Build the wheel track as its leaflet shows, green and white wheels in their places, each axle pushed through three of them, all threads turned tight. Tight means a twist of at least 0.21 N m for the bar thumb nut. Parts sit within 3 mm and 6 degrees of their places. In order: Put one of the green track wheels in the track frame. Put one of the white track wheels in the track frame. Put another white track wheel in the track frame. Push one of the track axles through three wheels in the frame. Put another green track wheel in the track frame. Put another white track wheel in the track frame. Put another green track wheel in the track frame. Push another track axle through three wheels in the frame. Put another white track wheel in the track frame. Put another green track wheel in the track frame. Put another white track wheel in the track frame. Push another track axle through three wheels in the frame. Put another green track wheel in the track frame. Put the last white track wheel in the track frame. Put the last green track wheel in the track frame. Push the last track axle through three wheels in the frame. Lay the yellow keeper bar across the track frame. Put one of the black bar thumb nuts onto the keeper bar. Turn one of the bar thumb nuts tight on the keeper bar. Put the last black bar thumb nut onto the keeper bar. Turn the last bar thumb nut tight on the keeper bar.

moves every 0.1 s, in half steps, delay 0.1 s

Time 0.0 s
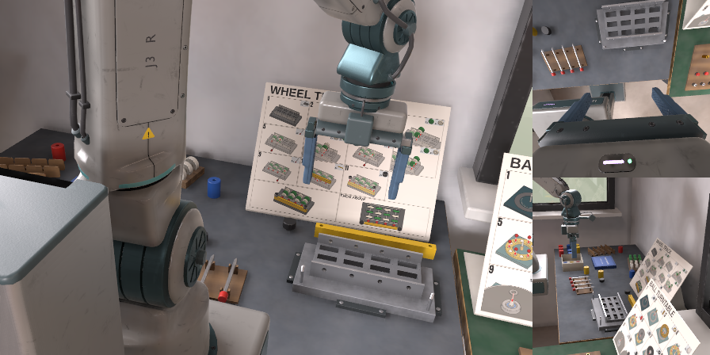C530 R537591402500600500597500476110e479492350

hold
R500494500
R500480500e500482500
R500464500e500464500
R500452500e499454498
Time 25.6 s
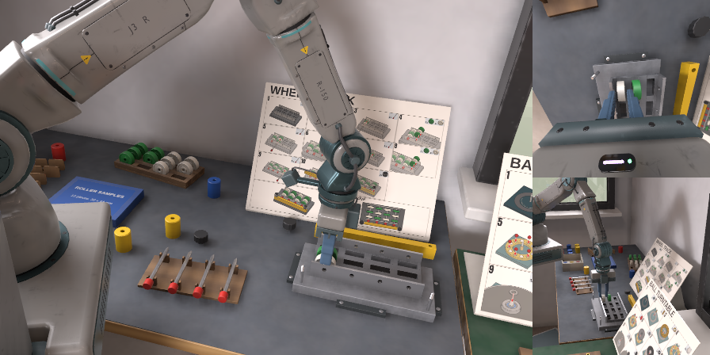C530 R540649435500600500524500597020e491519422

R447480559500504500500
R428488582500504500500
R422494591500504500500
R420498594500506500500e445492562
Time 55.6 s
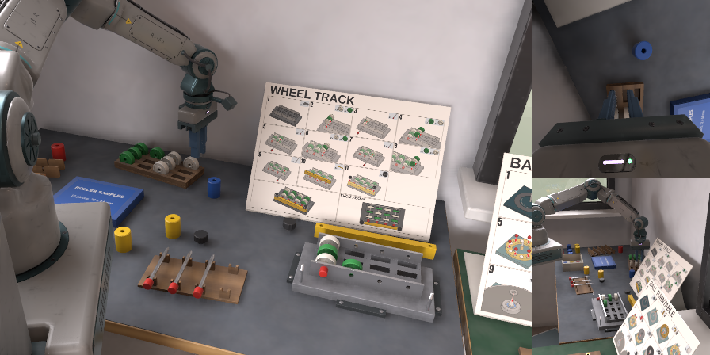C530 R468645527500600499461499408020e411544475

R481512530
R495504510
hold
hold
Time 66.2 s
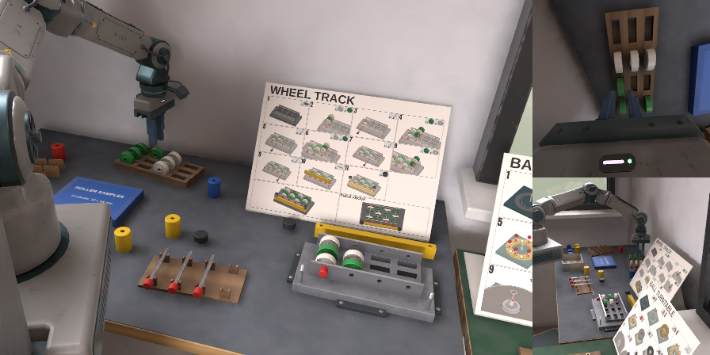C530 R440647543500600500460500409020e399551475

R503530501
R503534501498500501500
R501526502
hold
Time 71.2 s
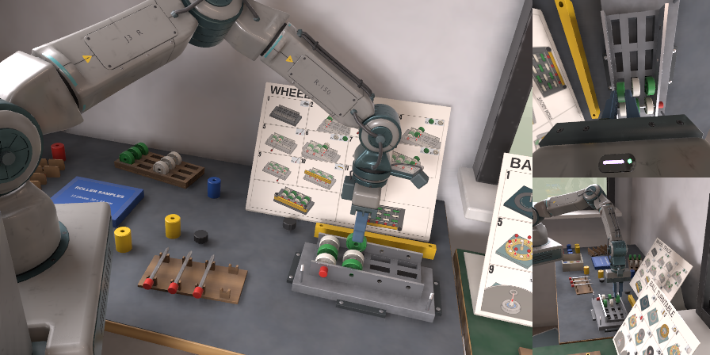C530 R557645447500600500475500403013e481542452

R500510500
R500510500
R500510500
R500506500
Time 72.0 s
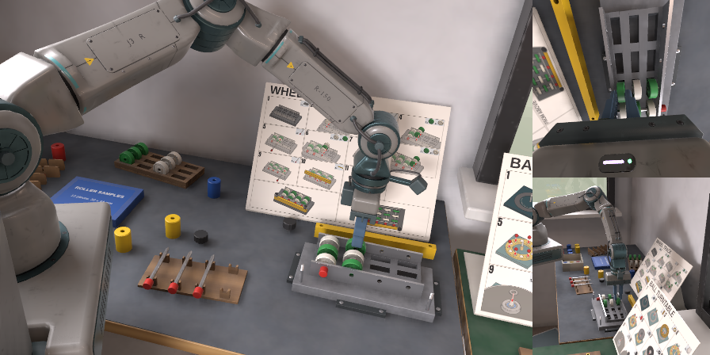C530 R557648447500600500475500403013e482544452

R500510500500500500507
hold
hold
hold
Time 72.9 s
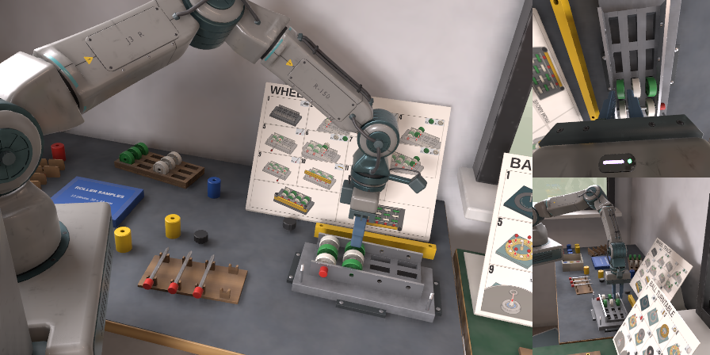C530 R555647446500600500472500404020e481543452

R385490451499566514500e450454519
R377496445498572515500e453456515
R374500444495572515500e455460511
R374500444493572516500e457468510
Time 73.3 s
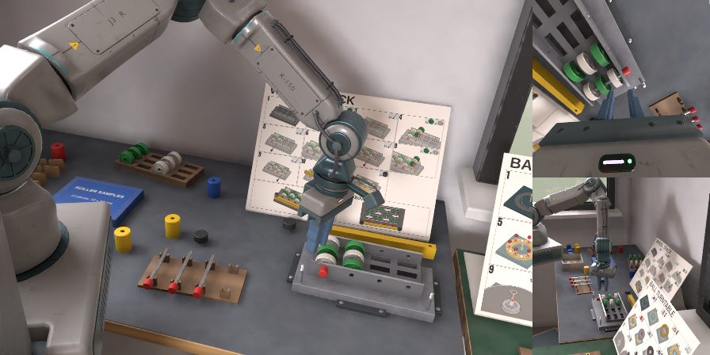C530 R532645436491600502431495428023e472534455

R373498442492574517500e460474511
R372500445489574516503e465476508
R374500444487572517500e469482507
R377500445487570517500e475488509
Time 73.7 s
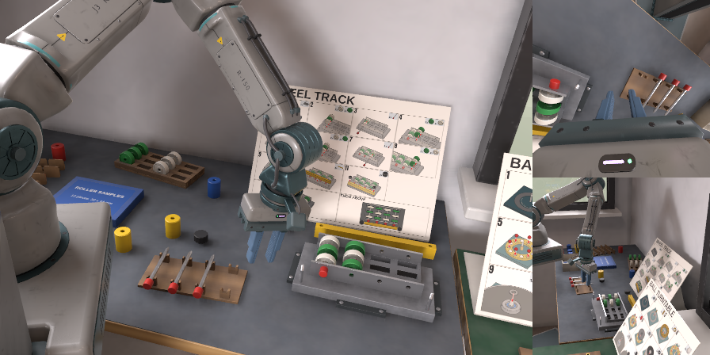C530 R505645424481598503405483473026e463527457

R391506452488560515500
R413512462488548512500
R451524478494528509500
R483532492498510504500
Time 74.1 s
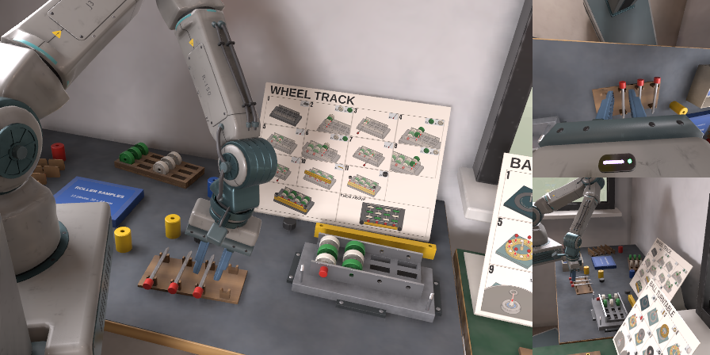C530 R484646415474596504405473514026e459526458

R499524498
hold
hold
hold
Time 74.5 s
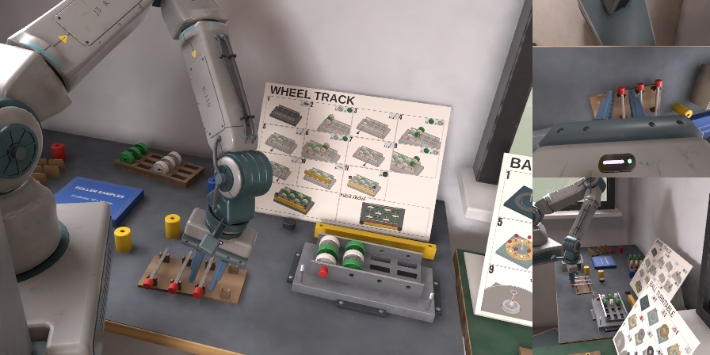C530 R483650415473596505405473516026e462529459

hold
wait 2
R496514500
R491528501
R491534501
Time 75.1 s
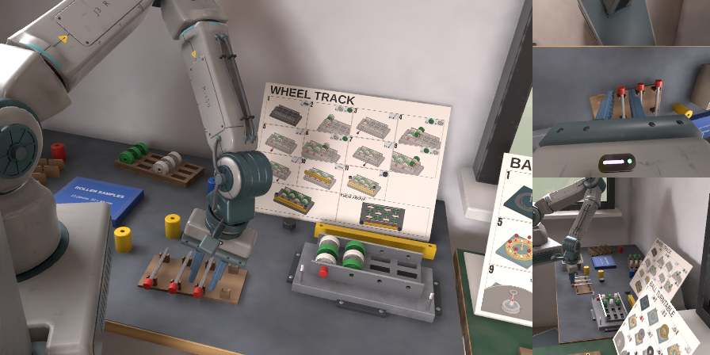C530 R483651415473596505405473516026e462530459

R491532501501500502500
R491528501e508528509
R494522501
R497512502
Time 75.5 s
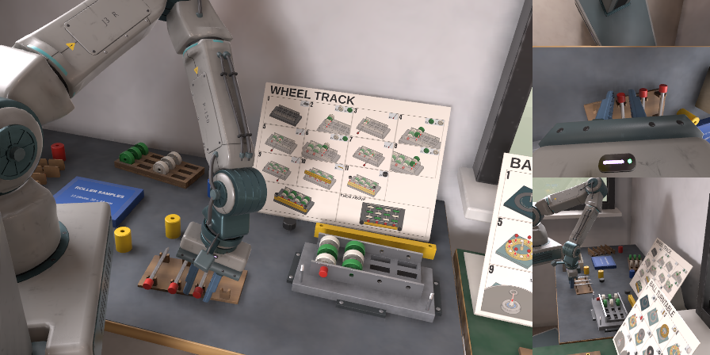C530 R481658415472596505405472516026e465536460

R500504500
hold
R500500500500500500481
hold
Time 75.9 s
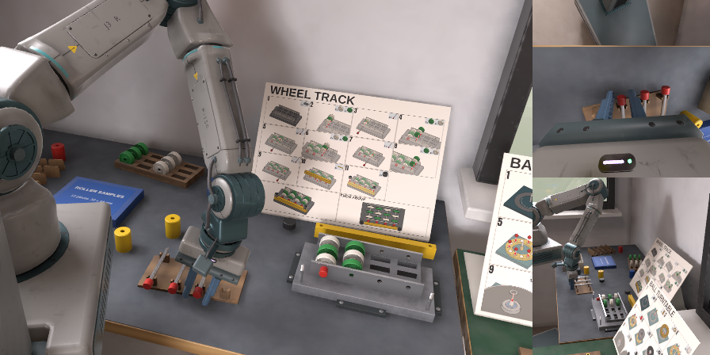C530 R481660415472596505405472516026e465537461

hold
hold
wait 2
R500484500
R502466499
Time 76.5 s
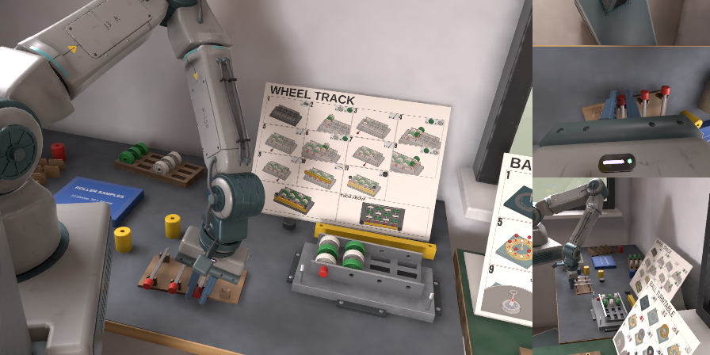C530 R481659415472596505405472516014e465537461

R507434500499500498500
R522416501498502497500
R560436503499502494500
R601472504496504490500e515502493
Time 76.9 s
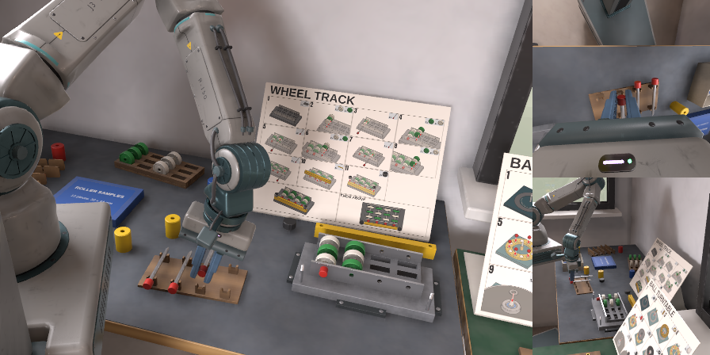C530 R484645415474597505405474517014e460526458

R627494504496504486500e532528499
R631500504497504483500e540534496
R633500502498506482500e544534492
R634502504497506483500
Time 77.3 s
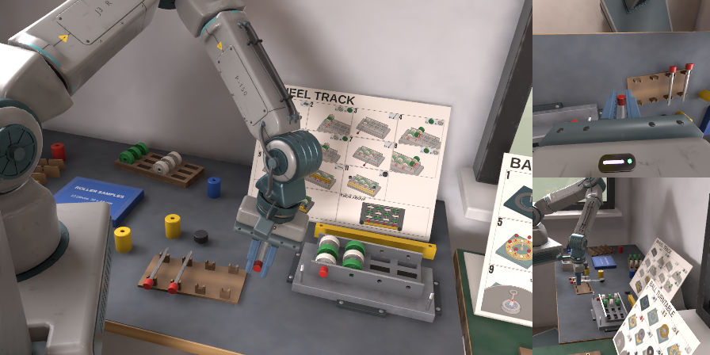C530 R510644416484599503403484520014e465529457

R635502506497504483500
R632500505498504482500
R621502503499504484500e546540483
R603506502499504487500
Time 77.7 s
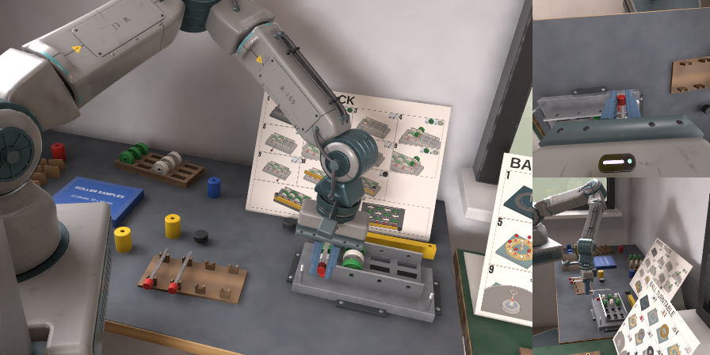C530 R538644417495600501403495524014e475537454

R561506504499502491500
R523504502
hold
hold
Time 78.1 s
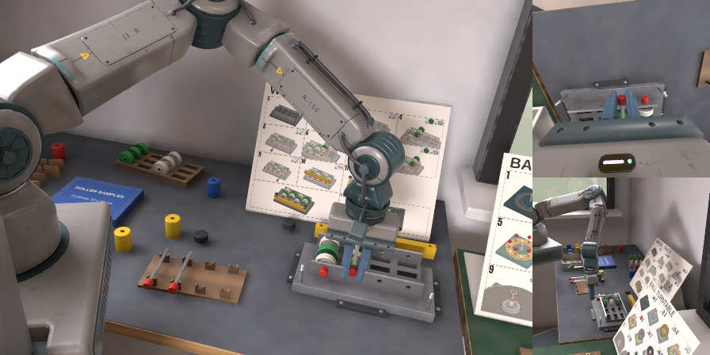C530 R549645417500600500403500525014e481543452

hold
hold
hold
R491500463
R482502429
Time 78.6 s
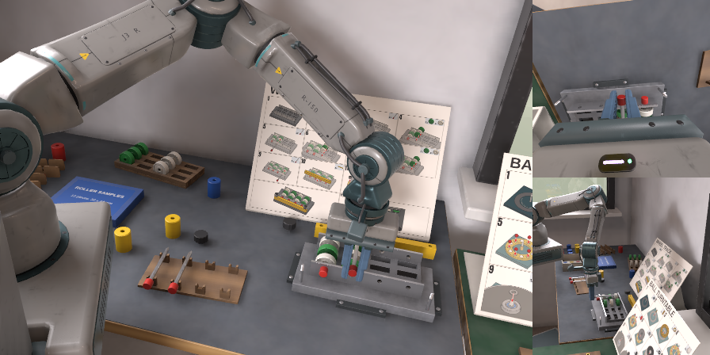C530 R549645417500600500403500525014e481543452

R477504413
R478508422e524496474
R486518447
R493530474
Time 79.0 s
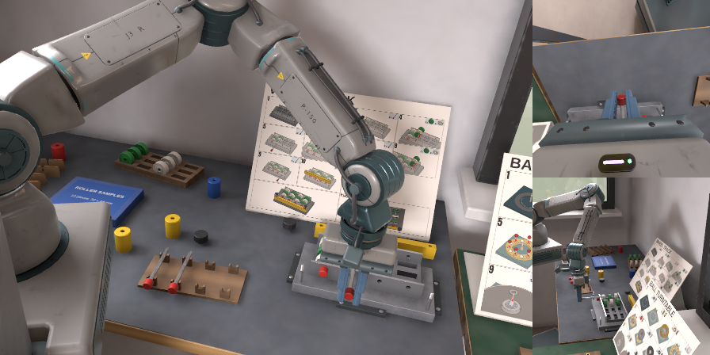C530 R545646402500600501403500525014e486540446

R498538492
R499538498
R501528506
R503514512
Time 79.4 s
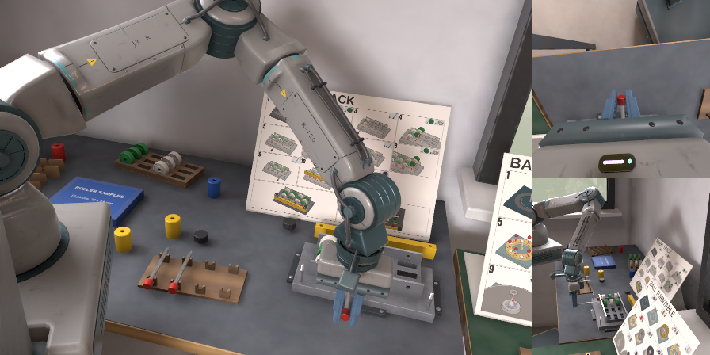C530 R544653398500600500403500525014e489544445

R503506517
R504502514
R502500508
hold
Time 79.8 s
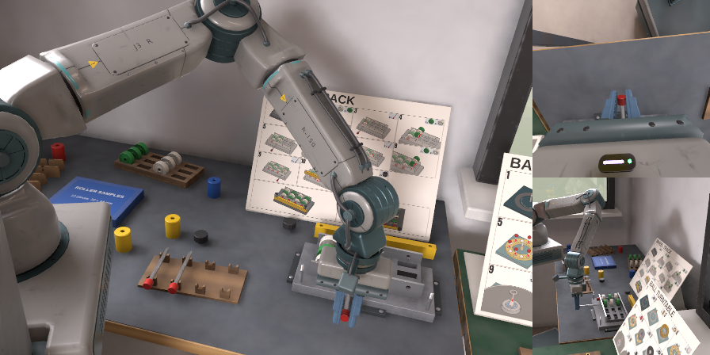C530 R545655401500600500403500525014e489546446

hold
hold
R506498522
R510498543
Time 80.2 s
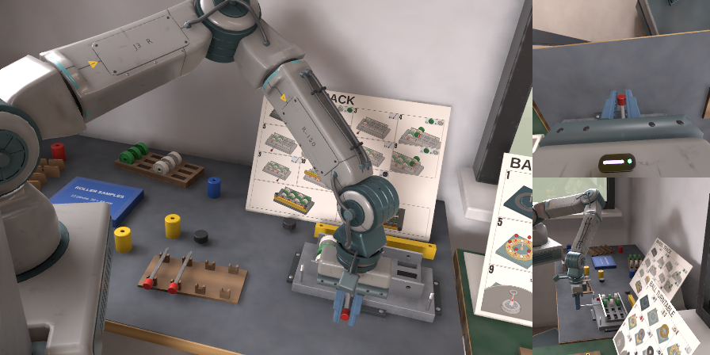C530 R545655401500600500403500525014e488546446

R514500553
R513500551e483512522
R512500549
R513500551
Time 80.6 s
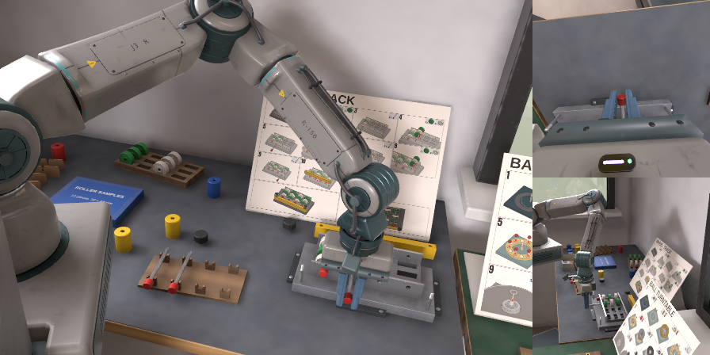C530 R548655412500600500403500525014e485547450

R513500548
R512498546
R508500540502500499500
R506500529
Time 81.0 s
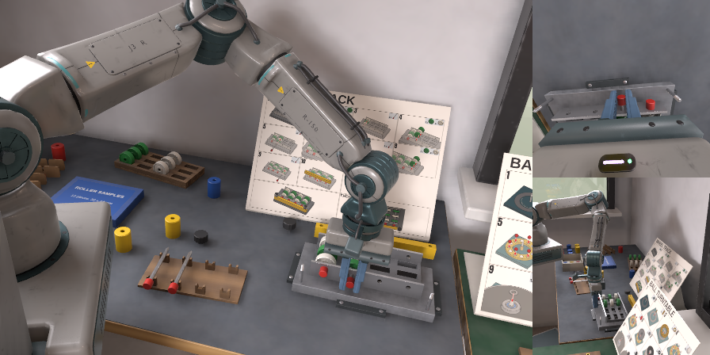C530 R550655422500600500403500525014e483549453

hold
R500500504
hold
hold
R502500503500500500512
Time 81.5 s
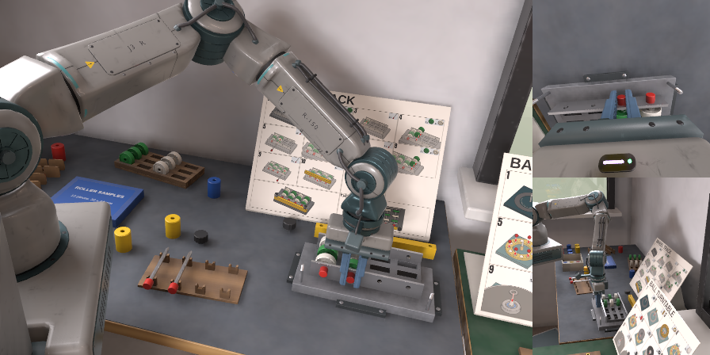C530 R551655425500600500403500525014e482550454

hold
hold
hold
R499488498
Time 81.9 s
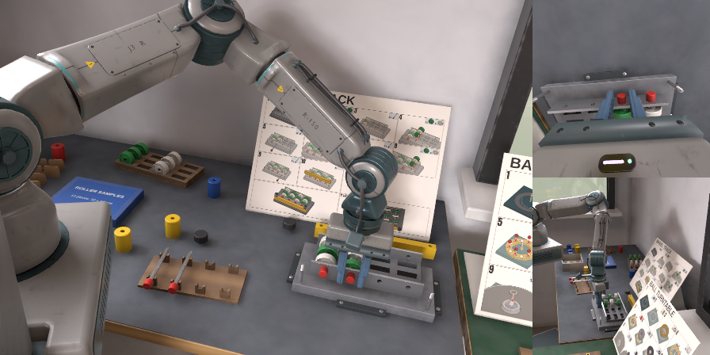C530 R551655425500600500403500525026e482550454

R499470498
R487456513500494500500e476472510
R461452536500486500500e452462525
R435462566500476500500e430456536
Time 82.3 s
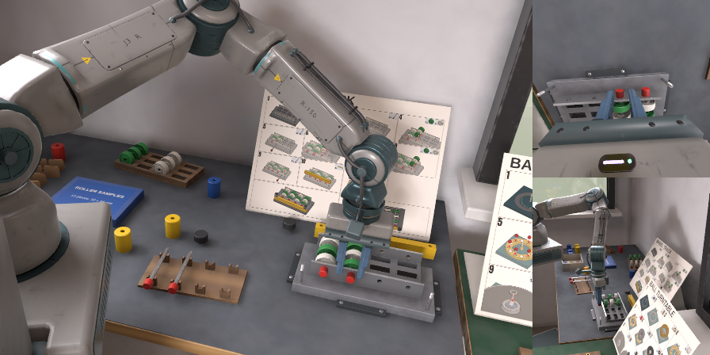C530 R549649427500600500403500522026e480546454

R414480581500468500500e416460543
R405496589498462501500
R402500593498462501500
R402500593500462500497
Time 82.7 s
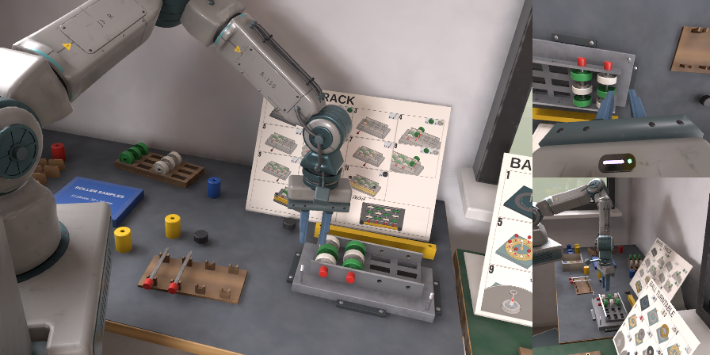C530 R531645444500600500400500498026e463538463

R402500593500462500500
R402500593500462500500e406482523
R402500593498464501500e407488520
R401500594498464501500e410488513
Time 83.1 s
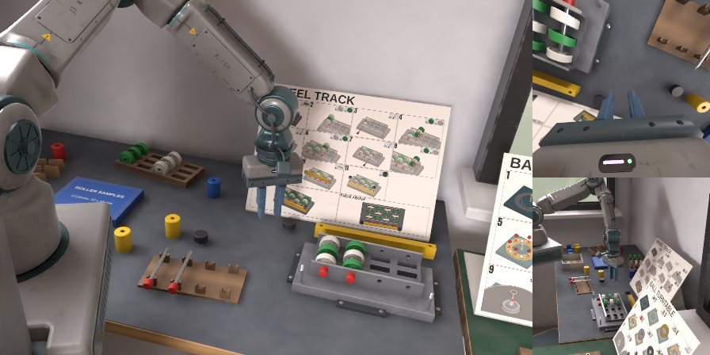C530 R510645464501600500404501471023e443532468

R402500593500462500500e414492509
R402500593501462502500e419496505
R403500595501462502500
R402500593500462500500
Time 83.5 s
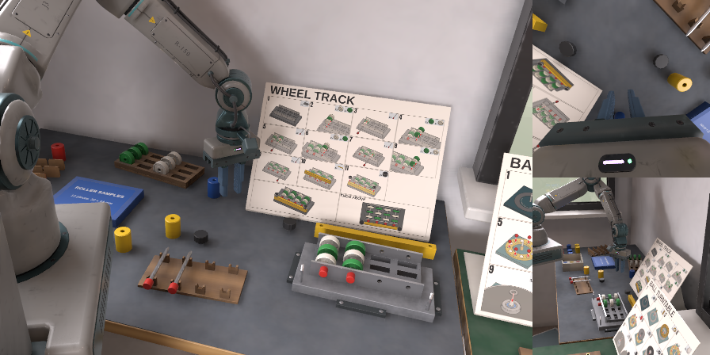C530 R490645484500600500416500446023e424531470

R402500593500462500500
R402500593500462500497
R402500593500462500497e437518501
R402500593500462500500e442522501
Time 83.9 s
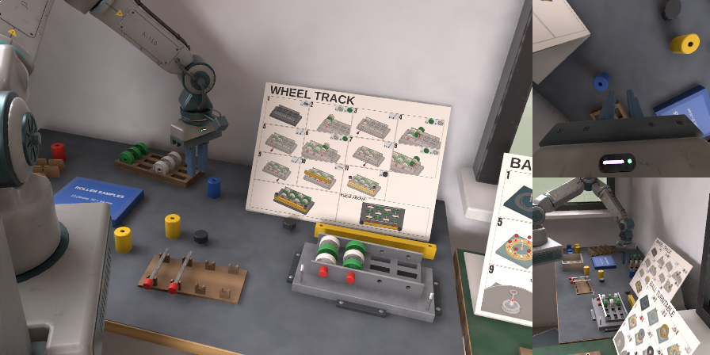C530 R469645503500600500435500424020e410531470

R401500594500464500500e449524501
R414506581501468502500e463524501
R437516558501476502500e478528506
R466516533501486502500
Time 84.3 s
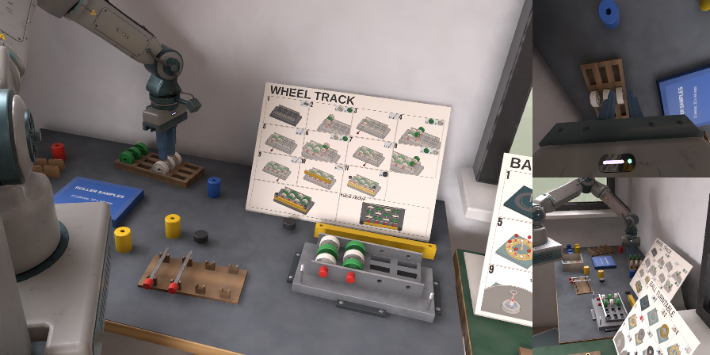C530 R450646522500600499456500410020e399536470

R487508513
hold
R500500500500500500500
hold
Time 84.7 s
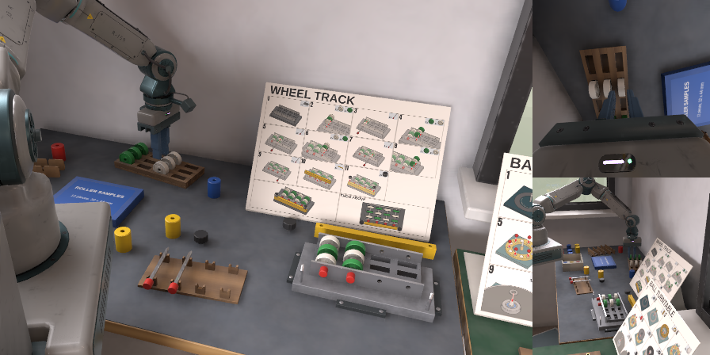C530 R447647524500600500459500409020e397539471

hold
hold
hold
R500514500
R497528499
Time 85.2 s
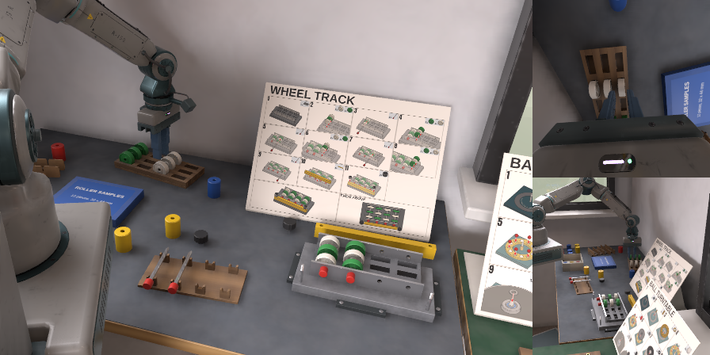C530 R447648524500600500459500409020e397539471

R499532498
R500524500
R500512500
R500504500
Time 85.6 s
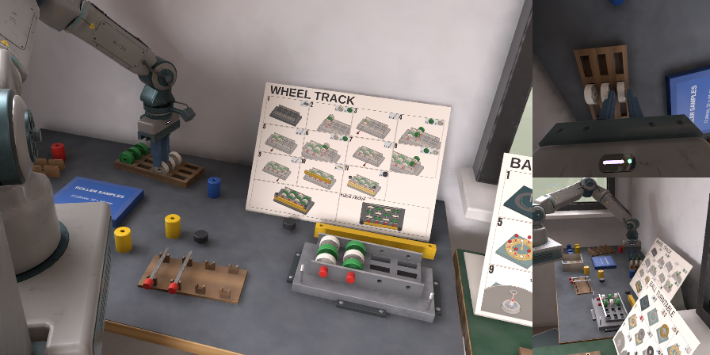C530 R446653524500600499459500409020e398543472

hold
R500500500500500500486
hold
hold
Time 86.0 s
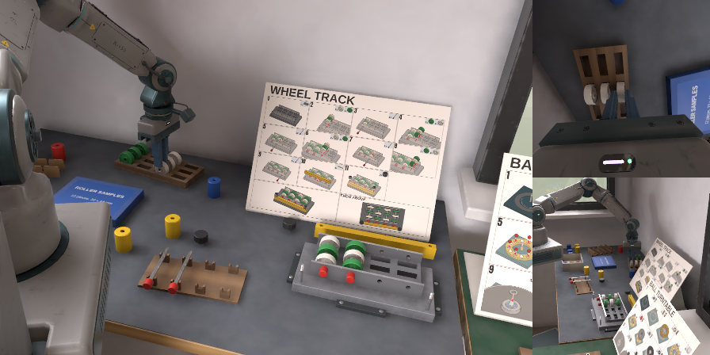C530 R446654524500600500459500409013e398543472

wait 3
R500484500
R502464499
R511432491
R525416480
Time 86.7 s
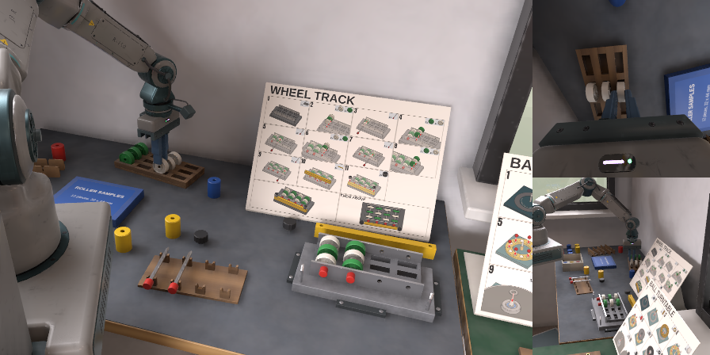C530 R446650524500600500459500409013e398541471

R557438455500498500500e518452484
R589476431500496500500
R604498417500496500500
R607498415500496500500
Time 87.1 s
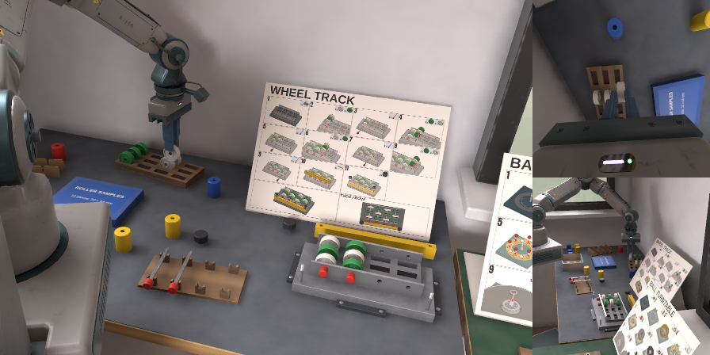C530 R457638515500600500461500408013e402530468

R606498413499496498500
R606500413499496498500
R606502413500496500500
R607500415500496500500e581494495
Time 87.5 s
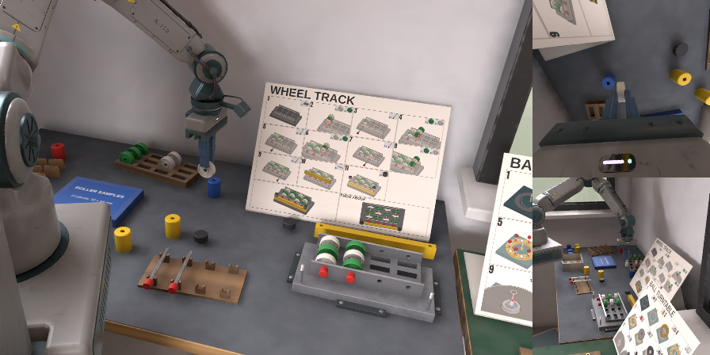C530 R480638497500600500464500407013e418525467

R607500415500496500500
R605500414499496498500
R606500413499496498500
R607498415500496500500
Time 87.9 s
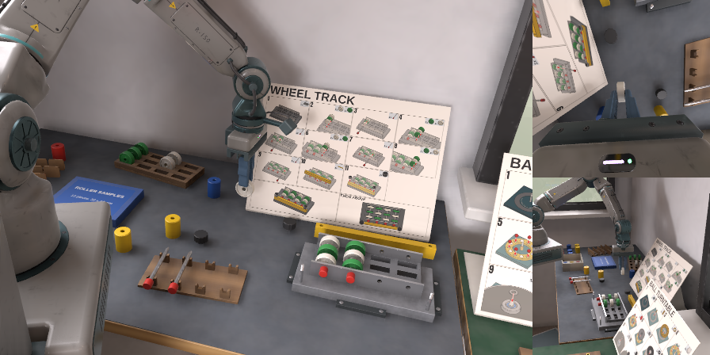C530 R503638479500600500467500406013e436523465

R606500416500496500500
R606500416500496500500e587518474
R606500413500496500500e586524473
R606498413500496500500
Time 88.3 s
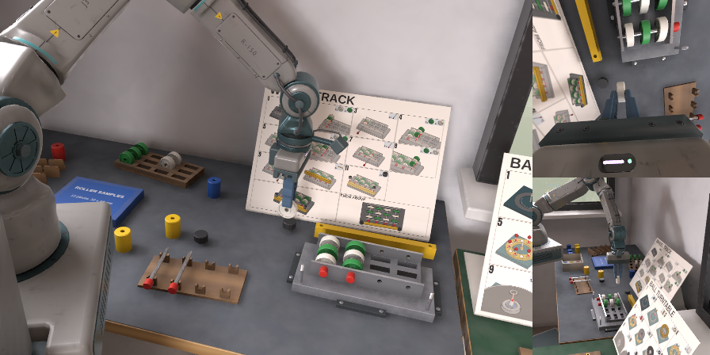C530 R525638461500600500469500405013e456525460

R606500413499496498500
R606500416499496498500
R606500416502496499500
R601502419502496499500
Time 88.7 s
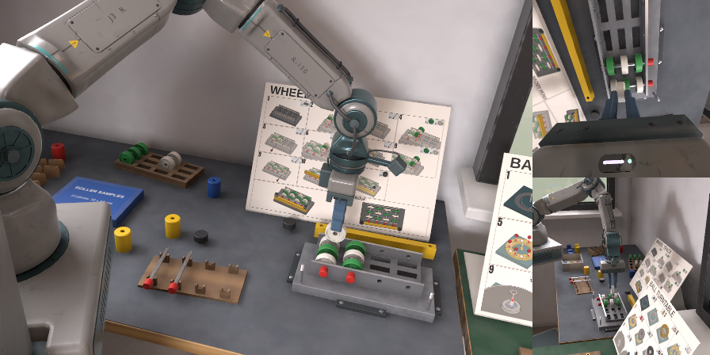C530 R548638443500600500472500404013e475531452

R576510437500496500500
R549520461
R523530484
R506534494
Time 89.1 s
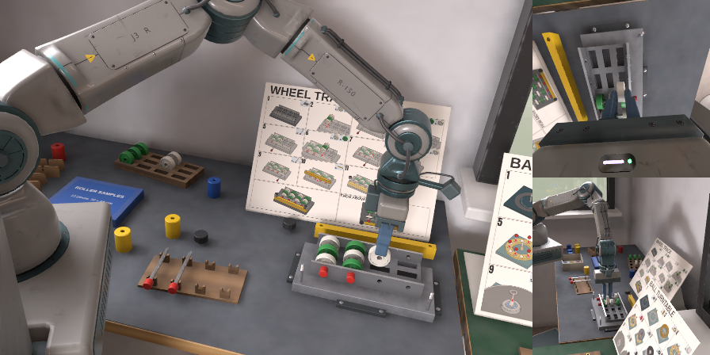C530 R565640430500600500475500403013e489538442

R500522500e503518505
hold
hold
R500500500
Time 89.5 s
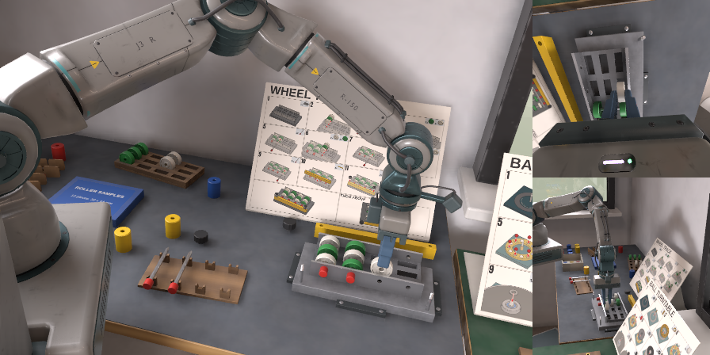C530 R565645429500600500475500403013e491542442

hold
hold
hold
R500502500
R500508500
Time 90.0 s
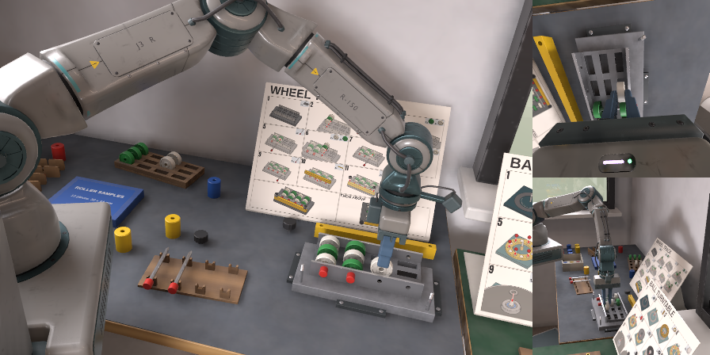C530 R566645429500600500475500403013e491542442

R500510500
R500510500
R500510500
R500510500
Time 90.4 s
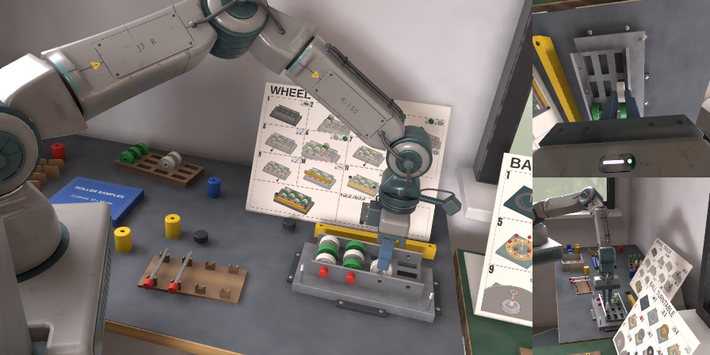C530 R566647429500600500475500403013e491543442

R500506500
hold
hold
R500506500
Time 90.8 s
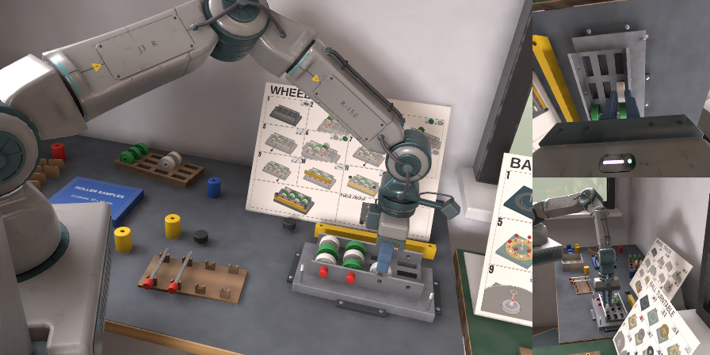C530 R566649429500600500475500403013e491544442

R500512500500500500510
R500510500500500500507
hold
hold
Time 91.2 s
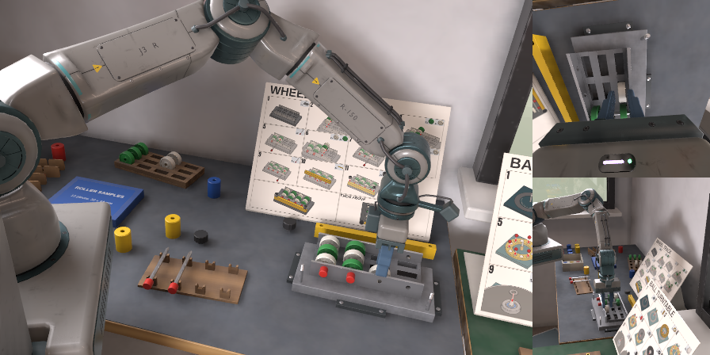C530 R566650429500600500475500403020e492545442

hold
hold
R499488498
R495476503
R466472525
